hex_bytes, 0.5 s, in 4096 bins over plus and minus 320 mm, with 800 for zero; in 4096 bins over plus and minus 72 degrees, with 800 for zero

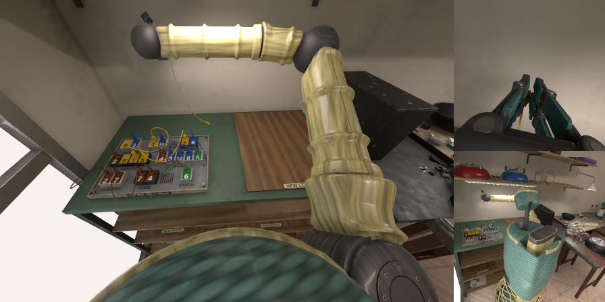R -246 148 757, -7 22 97, 100 -1 7, 11. Base. Head -22 46. Camera 527, 0 72 69, 100 0 0

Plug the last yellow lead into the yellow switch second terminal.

7CD4C480C7FF78F805FFE800800800800800
